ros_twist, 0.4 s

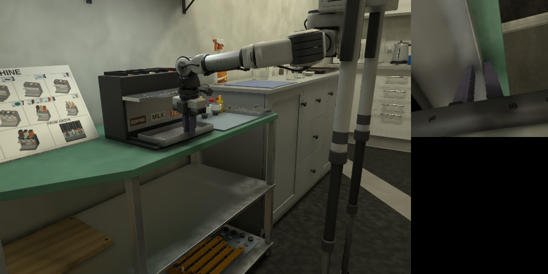R 539 419 834, 6 -2 -100, -100 0 -6, 16. Base. Camera -147 1172 1103, 61 -74 -27, -78 -63 -3

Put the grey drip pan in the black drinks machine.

twist: {linear: {x: 0.053, y: -0.001, z: 0.003}, angular: {x: -0.02, y: -0.38, z: 0.00}}
gripper: {position: 0.016}
cmd_vel: {linear: {x: 0.000, y: 0.000}, angular: {z: 0.000}}
